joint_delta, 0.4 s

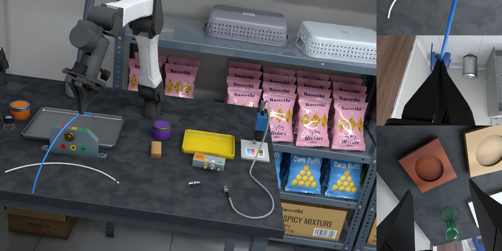R joints 0 26 74 81 89 1, 399 -293 118, -1 2 -100, 2 100 2, 75. L joints 10 17 73 60 87 0, 478 220 183, 48 -14 -87, 20 98 -5, 1. Camera 1600 702 774, -88 -15 -45, -22 97 11

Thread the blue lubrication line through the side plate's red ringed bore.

L500504495501510519499
